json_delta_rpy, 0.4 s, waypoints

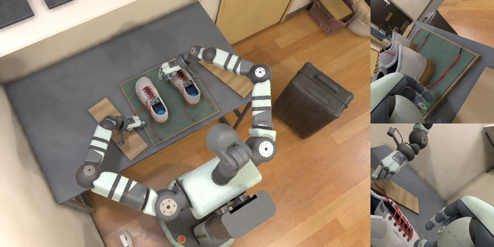R 585 -69 942, 5 31 -95, 28 91 31, 9, tips 12 24 105, 13 55 105, 6 37 62, -8 33 55. L 476 150 814, 0 1 -100, 0 100 1, 18, tips 13 -17 91, 14 -57 91, 5 -37 62, -9 -34 55. Base. Camera -30 280 2260, 27 -23 -94, -51 -86 6

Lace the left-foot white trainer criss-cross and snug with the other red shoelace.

{"right": {"position": {"x": -0.2, "y": -0.1, "z": 0.2}, "rotation": {"roll": 0.1, "pitch": 0.0, "yaw": 0.0}, "thumb": {"thumb_x": 0.4, "thumb_y": -0.6, "thumb_z": -0.6}, "index": {"index_x": -0.6, "index_y": 0.1, "index_z": 0.2}, "middle": {"middle_x": 0.0, "middle_y": 0.1, "middle_z": -0.2}, "ring": {"ring_x": -0.1, "ring_y": 0.2, "ring_z": -0.4}}, "left": {"position": {"x": 19.4, "y": 19.9, "z": -6.1}, "rotation": {"roll": 0.1, "pitch": 0.3, "yaw": -19.1}, "grip": 0.15, "thumb": {"thumb_x": 0.7, "thumb_y": -5.0, "thumb_z": -0.9}, "index": {"index_x": 0.5, "index_y": 1.9, "index_z": -0.3}, "middle": {"middle_x": 0.0, "middle_y": 0.2, "middle_z": -0.2}, "ring": {"ring_x": 0.2, "ring_y": 0.0, "ring_z": -0.3}}}
